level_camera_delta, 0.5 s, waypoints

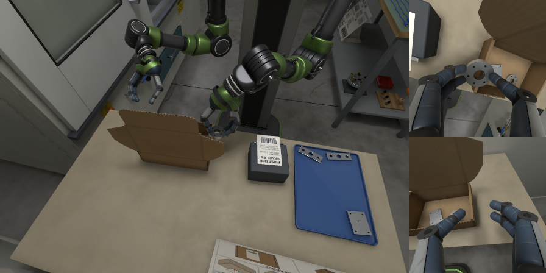R -242 516 538, -20 57 -79, -97 0 25, 44, tips 0 -31 145, 12 30 147, -12 30 147. L 21 534 405, -17 97 -19, -98 -18 -5, 39, tips 0 28 145, 12 -28 146, -12 -28 147. Base. Camera 1472, -4 82 58, 100 4 0

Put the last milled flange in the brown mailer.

R500500500500500500501t500500500i500500500m500500501 L400529528507499501485t500490498i500507499m500508499 B500500500
